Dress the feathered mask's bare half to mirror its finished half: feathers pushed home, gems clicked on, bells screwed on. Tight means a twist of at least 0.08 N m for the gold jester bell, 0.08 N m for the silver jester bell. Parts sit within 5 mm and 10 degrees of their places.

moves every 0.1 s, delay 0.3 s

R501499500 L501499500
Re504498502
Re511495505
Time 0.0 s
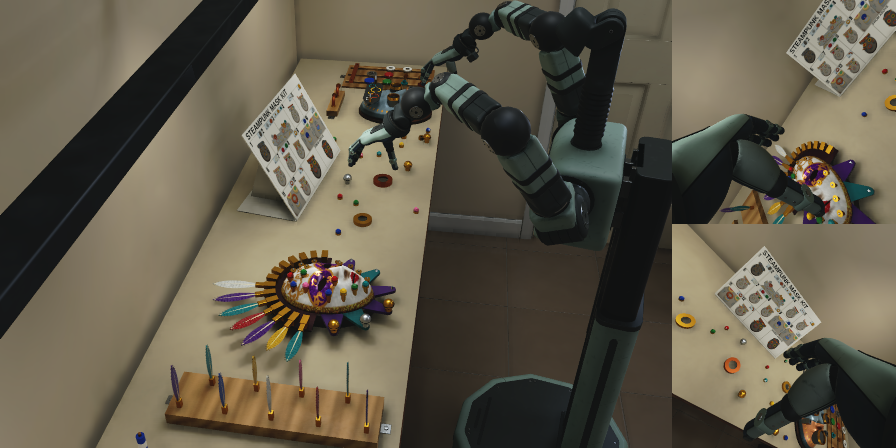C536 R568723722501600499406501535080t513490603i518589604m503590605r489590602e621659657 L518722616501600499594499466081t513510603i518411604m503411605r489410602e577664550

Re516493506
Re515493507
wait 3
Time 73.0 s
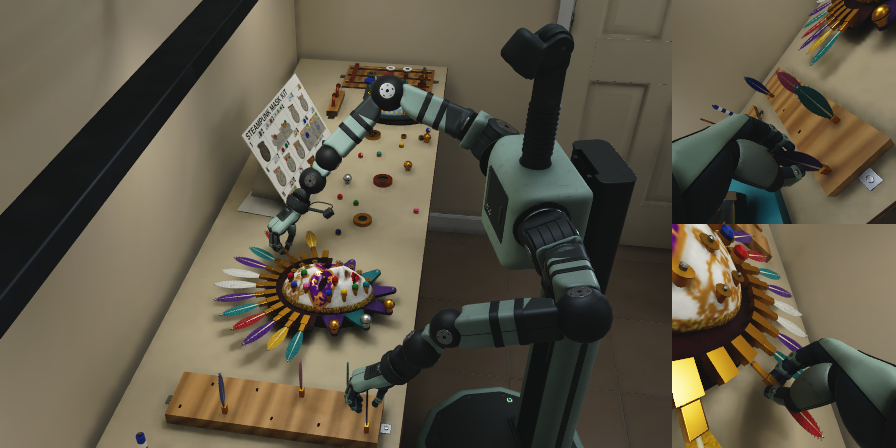C536 R460796628495600497417494444004t513528605i519545605m508545605r492537547e529703671 L511781488500600500599500483016t512475604i518446605m503447605r490448603e599705469

Lt500496500i500505500m500505500
Lt500495500i500505500m500505500r500502500
Lt500495500i500505500
Lt500499500i500502500m500501500r500501500
Lt500496498i500502498m501501498r500503500
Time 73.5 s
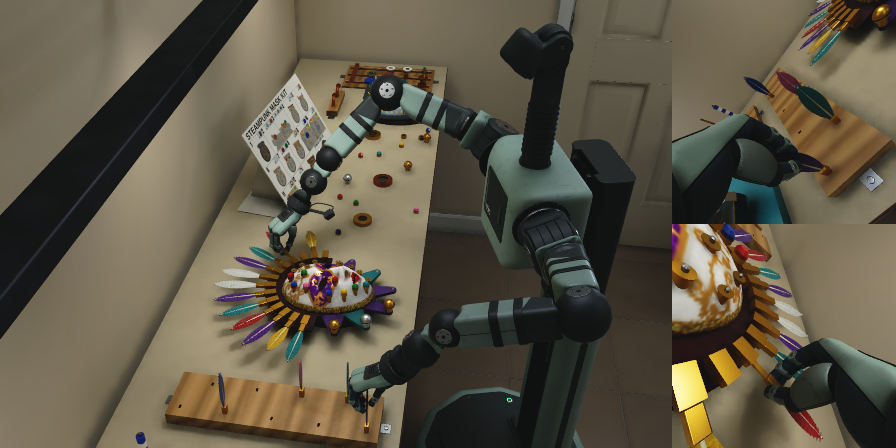C536 R460796628495600497417494444004t513528605i519545605m508545605r492537547e529703670 L511781488500600500599500483003t513470604i518453605m503454605r490457602e599705469

Lt500494498i499503498
R499499502 Lt501489495i499504497m501503498
R498499505499500501500 Lt502487495i499506497
Lm500504498
R500500504500500500500 Lt501490496i500507497m500505498r500501500
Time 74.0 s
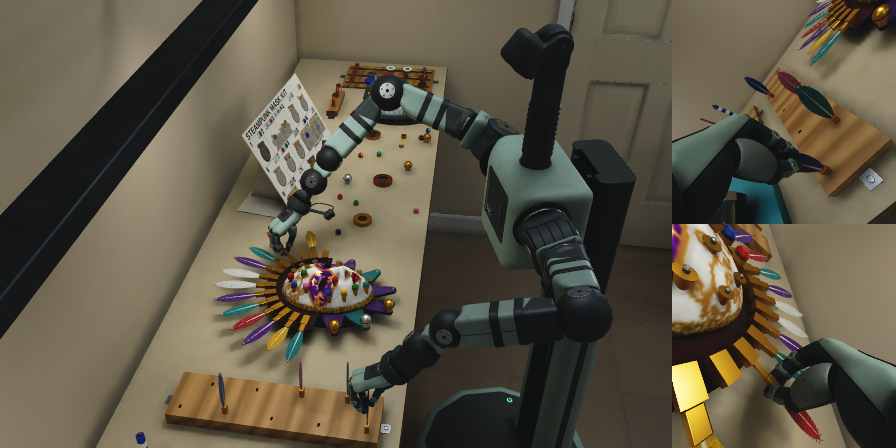C536 R460796628495600497417494444004t513528605i519546605m508545605r492537547e529703670 L511781488500600500599500483000t513468605i518456605m503456605r490460602e599705469

hold
hold
hold
R501499500501499498500
R501499499502497496500
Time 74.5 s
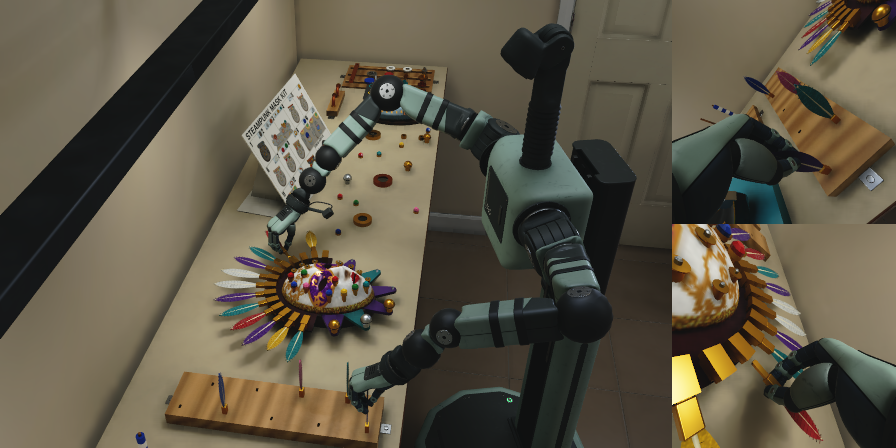C536 R459796629494600497417494444004t513528605i519546605m508545605r492537547e529703671 L511781488500600500599500483000t513467604i518456605m504457605r490461602e599705469

R501499499502496496500
R501499498502497496500
R502500497502498497500
R503499497
R505499497
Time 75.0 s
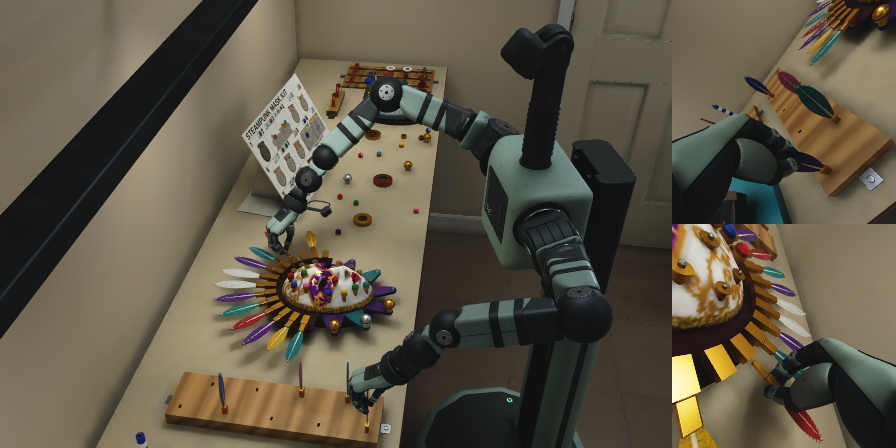C536 R459796629499600499419499441004t514528605i519546605m508545605r492537547e529703669 L511781488500600500599500483000t513467604i518456605m504457605r490461602e599705469

R505499496
R504500496
R504499495
R504499495
R504499496
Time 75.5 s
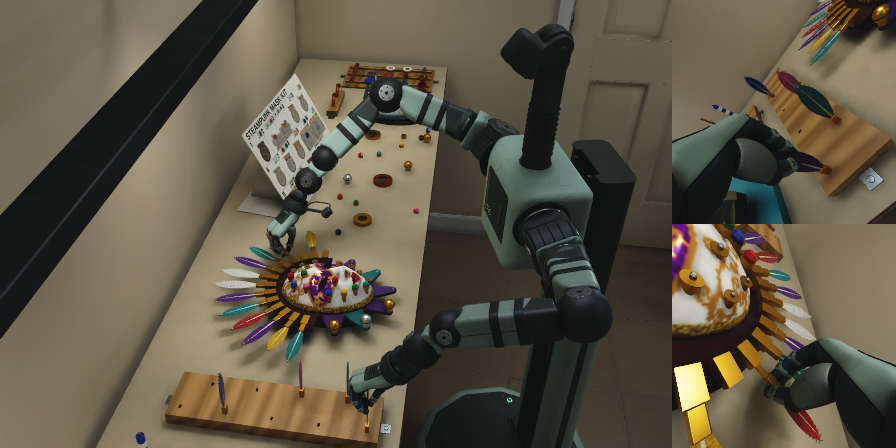C536 R461796626501600501420502440004t514528605i519546605m508545605r492537547e528702667 L511781488500600500599500483000t513467604i518456605m504457605r490461602e599705469

R504499497
R504499496
R504499496
R504499496
R503499498
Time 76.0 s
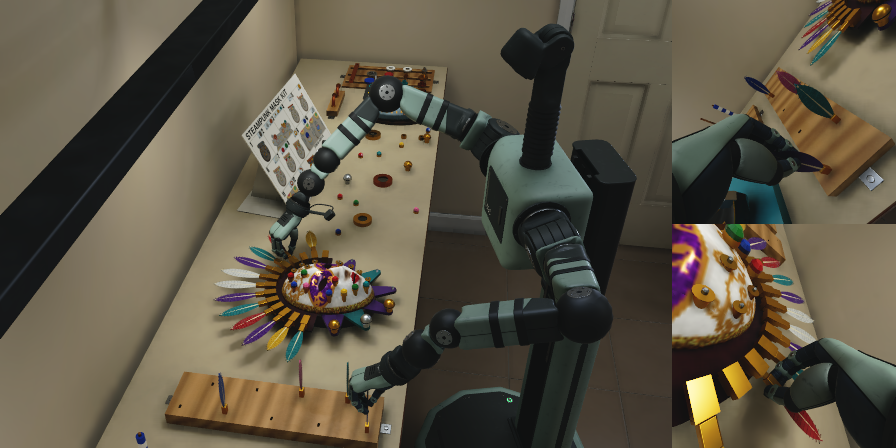C536 R462796624501600501420502440004t514528605i519546605m508545605r492537547e528701666 L511781488500600500599500483000t513467604i518456605m504457605r490461602e599705469

hold
R501499501
hold
hold
hold
hold
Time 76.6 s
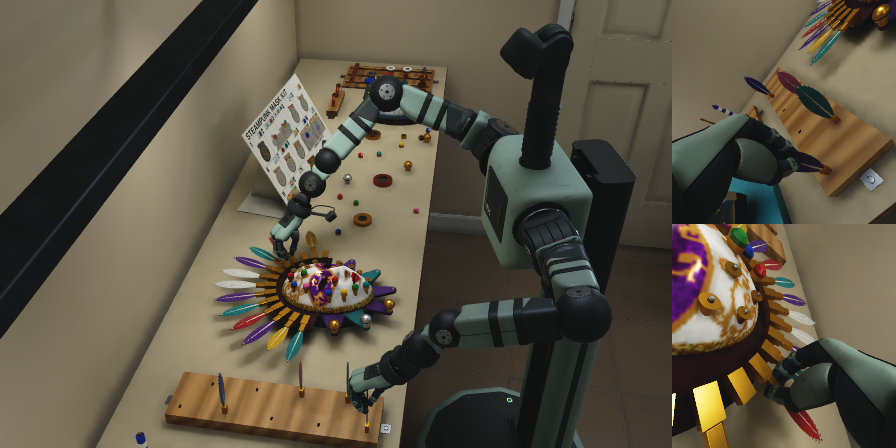C536 R463796623501600501420502440004t513528605i519546605m507545605r492537547e528701665 L511781488500600500599500483000t513467604i518456605m504457605r490461602e599705469

hold
Rt500510497i500498499m498493497 L502491501
Rt500502500i500499500m499499500 L502483501
Rt500499500i500501500m500501500 L502475501
R501498501 L502470503
R501490501t500500499i500501499m501501499 L504468511
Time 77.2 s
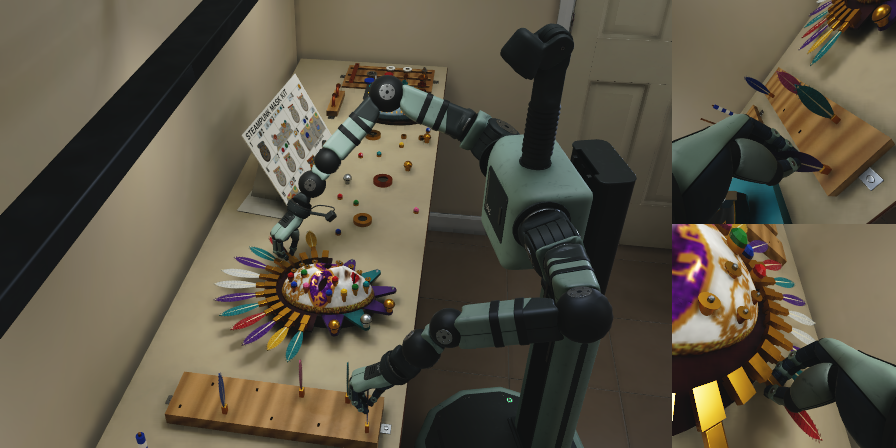C536 R463796623501600501420502440004t513528605i519546605m507545605r492537547e528701666 L511780488500600500599500483000t513467604i518456605m504457605r490461602e599704469

R501480501t500500499i500501500 L505469520
R502467501t500497499i500504500m501504499 L506472529
R504458499500499500500t500493500i500509501m500510500r500498503 L507478533500500499500e494484508
R508453491501496503500t500491500i501511500m500511500r500499504 L505487523e494493504
R515453480503492507500t500490501i501512501m498513501r500499504 L502494512e494497502
